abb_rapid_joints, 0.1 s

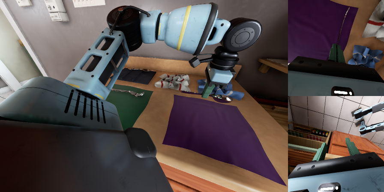R joints 139 41 -65 114 -65 116 -172, 418 -184 1005, 0 -1 -100, -96 29 0, 60. L joints -9 141 54 94 115 -86 -1, 556 277 963, 8 11 -99, 69 71 14, 2. Torso joints 262. Base. Head 66 35. Camera 194 80 1180, 34 75 -57, 91 -41 0
T_ROB_R: MoveAbsJ [138.8,40.7,-65.2,114.0,-65.5,115.5,-172.2], vmax, fine, tool0;
T_ROB_R: g_MoveTo 60.0;
T_ROB_L: MoveAbsJ [-9.3,141.0,54.5,93.5,115.3,-86.0,-1.4], vmax, fine, tool0;
T_ROB_L: g_MoveTo 1.7;
Set_torso [262.1];
Set_base [0.0,0.0,0.0];
Set_head [65.8,34.5];

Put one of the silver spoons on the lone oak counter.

T_ROB_R: MoveAbsJ [138.8,40.7,-65.2,114.0,-65.4,115.5,-172.2], vmax, fine, tool0;
T_ROB_L: MoveAbsJ [-13.4,141.1,57.6,94.5,112.5,-85.2,1.4], vmax, fine, tool0;
T_ROB_L: g_MoveTo 3.6;
Set_base [0.1,0.0,0.0];
